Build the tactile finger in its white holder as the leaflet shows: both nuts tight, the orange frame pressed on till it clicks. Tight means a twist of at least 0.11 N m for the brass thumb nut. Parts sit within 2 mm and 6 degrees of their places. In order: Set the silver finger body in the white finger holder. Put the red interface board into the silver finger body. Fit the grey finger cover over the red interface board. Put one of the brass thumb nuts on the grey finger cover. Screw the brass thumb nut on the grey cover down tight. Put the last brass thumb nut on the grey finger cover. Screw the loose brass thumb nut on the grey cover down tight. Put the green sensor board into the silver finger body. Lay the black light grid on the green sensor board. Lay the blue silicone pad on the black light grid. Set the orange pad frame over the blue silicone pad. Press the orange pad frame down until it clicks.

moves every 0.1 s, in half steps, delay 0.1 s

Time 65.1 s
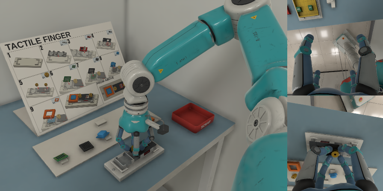C531 R495625383500600501401500488021t500483623i517500623m500517623r484500623e556535395 L447574277500600499514501599126t500573623i573500623m500427623r427500623e456534207

Rt500505500i495500500m500496500r504500500
Rt500505500i495500500m500496500r499500500
Rt500501499i498500499m500499499r502500499
Rt500504497i493500496m500494497r508500496
Rt500508495i489500493m500489494r514500493
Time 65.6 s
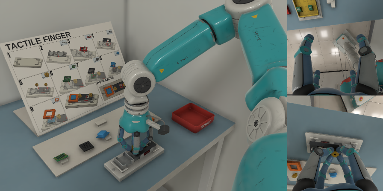C531 R495625383500600501401500488015t500486623i514500624m500515623r485500623e556535395 L447574277500600499514501599126t500573623i573500623m500427623r427500623e456534207

Rt500507497i491500495m500491496r511500495
R502498500500508500500t500506497
R502498500498546500500i491500496
R500498500498588500500t500506497m500491496
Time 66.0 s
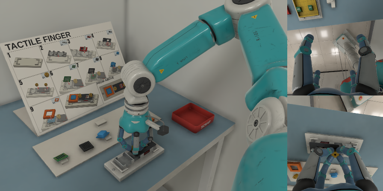C531 R495625383500600501400500495014t500487623i513500623m500514623r486500623e556535395 L447574277500600499514501599126t500573623i573500623m500427623r427500623e456534207

R500498500500608500500i490500495
R502498500500612500500r510500495
R502498500500612502500t500507496i489500494m500490495r512500494
R502498500500612502500t500508496i488500494m500489494
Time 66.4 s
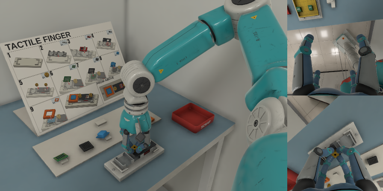C531 R495625383500600501434499575013t500487623i513500623m500514622r487500623e556535395 L447574277500600499514501599126t500573623i573500623m500427623r427500623e456534207

R502498500498612500500m500488494r513500494
R502498500498614500500i487500494
R502498500500612500500
R502498500500612502500
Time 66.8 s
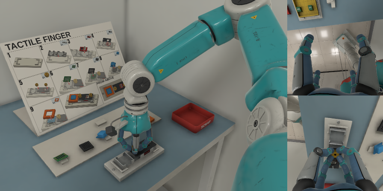C531 R495625383500600500501500600013t500487623i513500623m500514622r487500623e556535395 L447574277500600499514501599126t500573623i573500623m500427623r427500623e456534207

R502498500500612502500
R502498500498612500500
R502498500498612500500
R502498500500614500500
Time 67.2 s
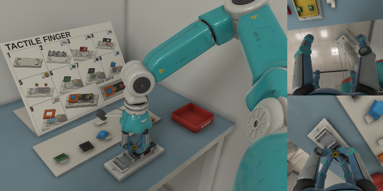C531 R495625383500600500575500566013t500487623i513500623m500514622r487500623e556535395 L447574277500600499514501599126t500573623i573500623m500427623r427500623e456534207

R502498500500612500500
R502498500500610502500
R502498500500612502500
R502498500500612500500
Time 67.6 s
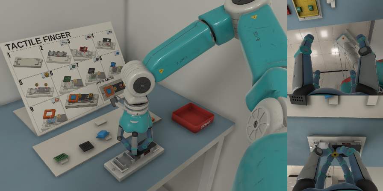C531 R495625383499600501598501479013t500487623i513500623m500513622r487500623e556535395 L447574277500600499514501599126t500573623i573500623m500427623r427500623e456534207

R502498500498612500500
R500498500498614500500
R500498500500612500500
R502498500500612500500
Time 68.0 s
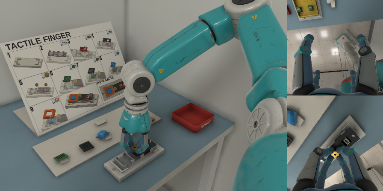C531 R495625383500600500550500413013t500487623i513500623m500514622r487500623e556535395 L447574277500600499514501599126t500573623i573500623m500427623r427500623e456534207

R502498498500612502500
R502498500500612500500
R502498500498614500500
R500498500498614500500
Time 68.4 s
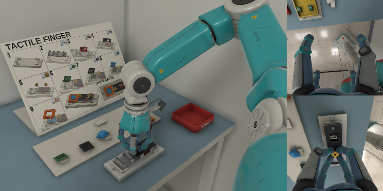C531 R495625383500600500479500402013t500487623i513500623m500514622r487500623e556535395 L447574277500600499514501599126t500573623i573500623m500427623r427500623e456534207

R500498500500612500500
R500498500500604502500
R502498500500566502500
R502498500500526500500
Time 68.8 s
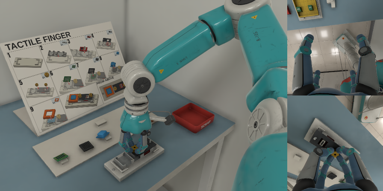C531 R495626383499600501417500445013t500487623i513500623m500514622r487500623e556535395 L447574277500600499514501599126t500573623i573500623m500427623r427500623e456534207

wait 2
Rt500506497i490499495m500492496r510499495
Rt500502499i497500499m500497499r503500499
Rt500499500i501500500m500501500r499500500
Rt500498500i502500500m500502500r498500500
Rt500497500i503500500m500503500r497500500
Rt500496500i504500500m500504500r496500500
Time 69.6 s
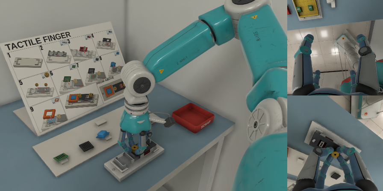C531 R495626383500600501414500449018t500485623i515500623m500516623r485500623e556535395 L447574277500600499514501599126t500573623i573500623m500427623r427500623e456534207

Rt500495500i505500500m500505500r495500500
Rm500503500
hold
hold
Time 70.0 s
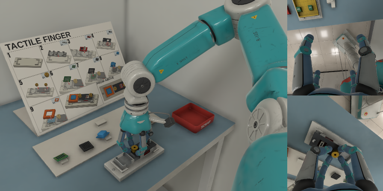C531 R495626383500600501414500449026t500480623i519500623m500520623r480500623e556535395 L447574277500600499514501599126t500573623i573500623m500427623r427500623e456534207

R500498500500492500500
R500498500500454500500
R500498500500414500500
R502496500500394500500
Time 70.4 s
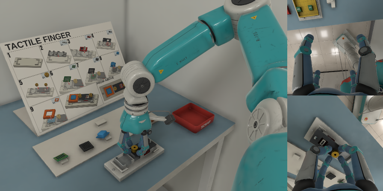C531 R495626383500600500435500424026t500480623i520500623m500520623r480500623e556535395 L447574277500600499514501599126t500573623i573500623m500427623r427500623e456534207

R502496498500388500500
R502498498502388500500
R502498500502390500500
R502498500500390500500
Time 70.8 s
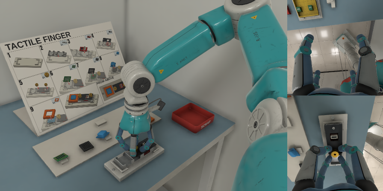C531 R495626383500600501513501401026t500480623i520500623m500520623r480500623e556535395 L447574277500600499514501599126t500573623i573500623m500427623r427500623e456534207

R500498500500390500500
R500498500502390500500
R502496500502390500500
R502496500500390500500
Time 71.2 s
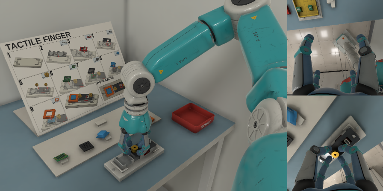C531 R495626383500600501581501442026t500480623i520500623m500520623r480500623e556535395 L447574277500600499514501599126t500573623i573500623m500427623r427500623e456534207

R502498500500388500500
R502498500502390500500
R502498500502390500500
R500498500500390500500
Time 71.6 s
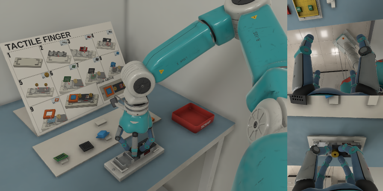C531 R495626383500600501599500510026t500480623i520500623m500520623r480500623e556535395 L447574277500600499514501599126t500573623i573500623m500427623r427500623e456534207

R500498500500390500500
R502498500500390500500
R502496500502390500500
R502498500502390500500
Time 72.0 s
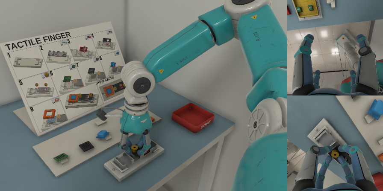C531 R495626383500600500560500580026t500480623i520500623m500520623r480500623e556535395 L447574277500600499514501599126t500573623i573500623m500427623r427500623e456534207

R502498500502390500500
R502498500500388498500
R502496500500388498500
R500496500500388500500
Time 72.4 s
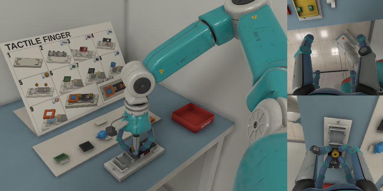C531 R495626383500600500471500596026t500480623i520500623m500520623r480500623e556535395 L447574277500600499514501599126t500573623i573500623m500427623r427500623e456534207

R500498500502390500500
R502498498502392500500
R502498498500398500500
R502498500500434500500
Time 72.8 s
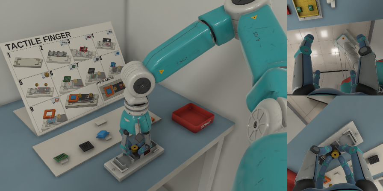C531 R495626383500600500411499546026t500480623i520500623m500520623r480500623e556535395 L447574277500600499514501599126t500573623i573500623m500427623r427500623e456534207

hold
R500498500500496500500
hold
hold
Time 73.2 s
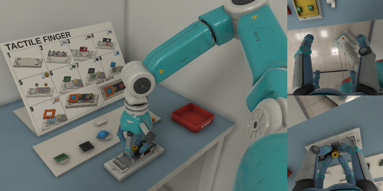C531 R495626383500600500407499536026t500480623i520500623m500520623r480500623e556535395 L447574277500600499514501599126t500573623i573500623m500427623r427500623e456534207

R502494500
Rt500504501i495500500m500497501r505500500
R500494500m500496501
R500496500500500498500t500505500i494500500m500496500r505500500
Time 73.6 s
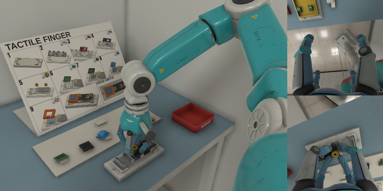C531 R495625383500600500407499536022t500483624i517500624m500518623r482500623e556535395 L447574277500600499514501599126t500573623i573500623m500427623r427500623e456534207

Rt500506500i494500500m500494500r506500500
Rt500506500i494500500m500494500r506500500
Rt500501500i494500500r506500500
Rt500503499i497500499m500498499r503500499
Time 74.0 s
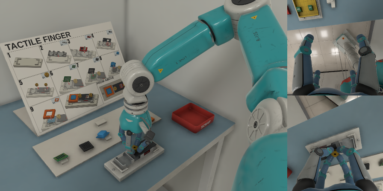C531 R495625383500600500407500536015t500486625i514500625m500514624r486500625e556535395 L447574277500600499514500599126t500573623i573500623m500427623r427500623e456534207

Rt500506496i492500495m500493495r508500495
Rt500511494i487500492m500488493r513500492
Rt500512494i484500491m500486492r515500491
R502498500500508500500i485500492r515500492
R502498500500546502500
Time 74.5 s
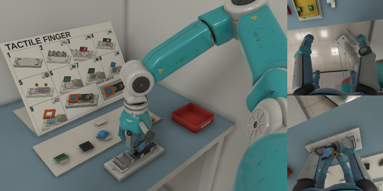C531 R495625383501600500407500537013t500487623i513500624m500513623r487500623e556535396 L447574277500600499514501599126t500573623i573500623m500427623r427500623e456534207

R500498500500586502500t500510495
R500498500500602500500
R500498500498606500500
R502498500498610500500
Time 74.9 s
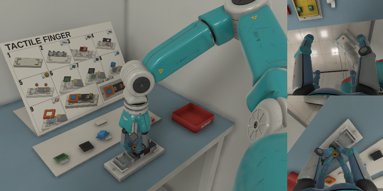C531 R495625383500600500437500578013t500487623i513500624m500513623r487500623e556535396 L447574277500600499514501599126t500573623i573500623m500427623r427500623e456534207

R502498500500608500500
R502498500500606500500
R502498500500608500500
R502498500500610500500
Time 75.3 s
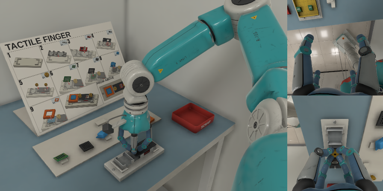C531 R495625383500600500522500597013t500487623i513500624m500513623r487500623e556535395 L447574277500600499514501599126t500573623i573500623m500427623r427500623e456534207

R502498500500608500500
R502498500500608500500
R502498500500608500500
R502498500500608500500
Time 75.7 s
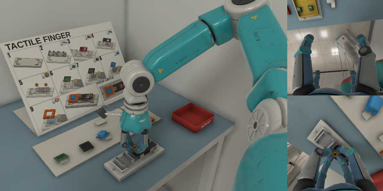C531 R495625383500600500581500559013t500487623i513500624m500513623r487500623e556535395 L447574277500600499514501599126t500573623i573500623m500427623r427500623e456534207

R502498500500608500500
R500498500500608500500
R500500500500608500500
R502500500500608500500
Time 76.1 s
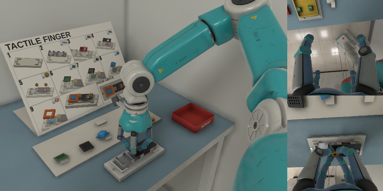C531 R495625383500600500599500483013t500487623i513500624m500513623r487500623e556535395 L447574277500600499514501599126t500573623i573500623m500427623r427500623e456534207

R502498500500608500500
R500500500500608500500
R500500500500610500500
R502500500500608500500
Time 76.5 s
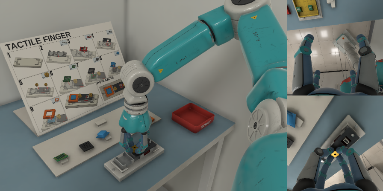C531 R495625383500600500548500412013t500487623i513500624m500513623r487500623e556535396 L447574277500600499514501599126t500573623i573500623m500427623r427500623e456534207

R500500500500602500500
R500500500500564500500
R502500498500524500500
hold
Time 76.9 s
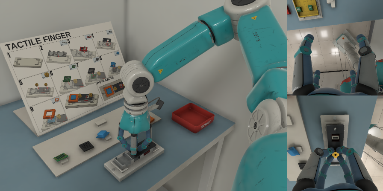C531 R495626383500600500492500400014t500488623i513500623m500515623r487500623e556536396 L448574277500600499514501599126t500573623i573500623m500427623r427500623e456534207

hold
R500500498498546500500
R502500498498592502500
R502500500500610500500
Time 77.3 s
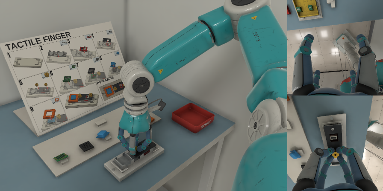C531 R495626383500600500468500405013t500488623i513500624m500514623r487500623e556535395 L447574277500600499514501599126t500573623i573500623m500427623r427500623e456534207

R502500500500604500500
R502500500500568500500
hold
R498498500500506500500t500508496i485501492r515501492
